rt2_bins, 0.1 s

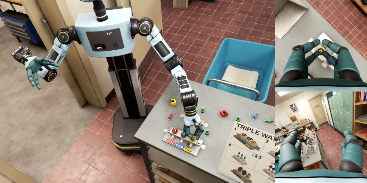R 474 -214 1408, 65 75 -7, 69 -63 -35, 112, tips 19 -66 131, 19 66 131, -19 66 131, -19 -66 131. L 587 455 981, 44 10 -89, 23 -97 0, 3, tips 19 10 131, 19 -10 131, -19 -11 131, -19 10 131. Base. Camera 1210 337 2080, -65 -13 -75, -3 99 -15

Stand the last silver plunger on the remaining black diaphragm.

0 128 128 128 128 128 128 0 128 128 128 128 128 128 128 128 128 128 128 128 128 128 126 128 128 128 246 128 128 128 128 128 128 128 129 128 128 128 128 128 128 128
